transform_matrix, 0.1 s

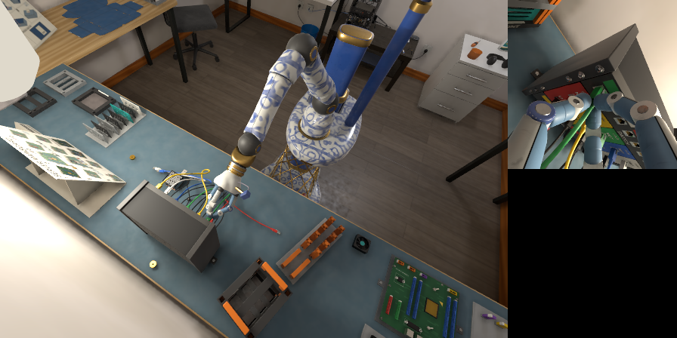R 706 -170 233, 84 -8 -53, 18 -89 41, 4, tips 0 -10 147, 9 6 145, -8 6 147. Base. Camera 909 26 953, -49 -18 -85, -44 89 7
matrix: 0.511 0.177 0.841 0.706 0.439 -0.895 -0.079 -0.170 0.739 0.410 -0.535 0.233; gripper: 0.004; thumb: 0.000 -0.010 0.147; index: 0.009 0.006 0.145; middle: -0.008 0.006 0.147
base: 0.000 0.000 0.000

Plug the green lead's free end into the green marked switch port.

matrix: 0.512 0.177 0.841 0.703 0.439 -0.895 -0.079 -0.170 0.739 0.409 -0.536 0.234; gripper: 0.000; thumb: 0.000 -0.002 0.142; index: 0.002 0.001 0.140; middle: 0.001 -0.001 0.140
